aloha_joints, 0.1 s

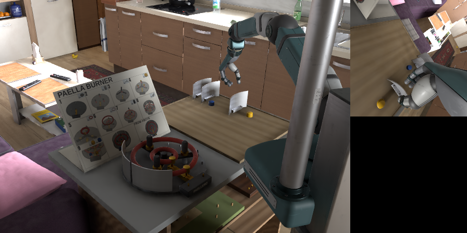R joints 2 57 53 56 -43, 735 -30 166, -24 -40 -88, 73 52 -44, 33, tips 15 23 124, 21 71 125, 4 71 125. Torso joints 653. Base. Camera -613 593 751, 86 -22 -46, -25 -97 1
[0.027, 0.999, 0.923, 0.970, -0.742, 0.35, 0.015, 0.023, 0.124, 0.021, 0.071, 0.125, 0.004, 0.071, 0.125, 0.653, 0.000, 0.000, 0.000]

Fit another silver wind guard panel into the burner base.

[0.063, 1.101, 0.747, 1.017, -0.708, 0.35, 0.015, 0.023, 0.124, 0.021, 0.072, 0.125, 0.004, 0.070, 0.125, 0.653, 0.000, 0.000, 0.000]
